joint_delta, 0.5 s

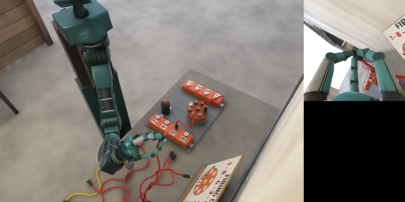R joints 27 27 85 139 -74 113, 555 -1 416, 34 92 19, -1 21 -98, 13, tips 0 -13 152, 14 8 152, -13 7 151. Torso joints 709. Base. Camera 943 -225 1180, -56 31 -77, 56 83 -8

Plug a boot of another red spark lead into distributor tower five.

R512427651453712377487t500501500i488495494m511495494 B500500500
